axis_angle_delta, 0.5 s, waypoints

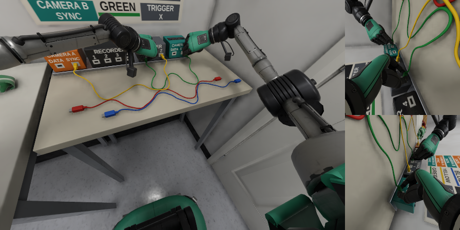R 763 -310 864, 70 11 -71, -15 99 0, 1, tips 16 36 124, 16 58 126, 7 45 66, -10 42 58, -21 40 53. L 738 -99 864, 71 7 -70, -8 100 1, 1, tips 16 -36 124, 16 -58 127, 6 -44 66, -10 -42 58, -21 -41 53. Base. Camera 213 -29 1135, 56 -26 -79, -31 -95 10

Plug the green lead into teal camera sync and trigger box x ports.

right position: 0.8 0.2 -0.2; gripper: 0.0; thumb: 0.0 1.3 -0.5; index: 0.2 -1.4 -0.5; middle: 0.0 0.0 -0.2; ring: 0.0 0.1 -0.2; little: 0.0 0.1 -0.2
left position: 0.8 0.2 0.0; gripper: 0.0; thumb: 0.2 -1.2 -0.4; index: 0.3 1.3 -0.5; middle: 0.0 -0.1 -0.3; ring: 0.0 -0.1 -0.2; little: 0.0 -0.1 -0.1
base: 0.0 0.0 0.0
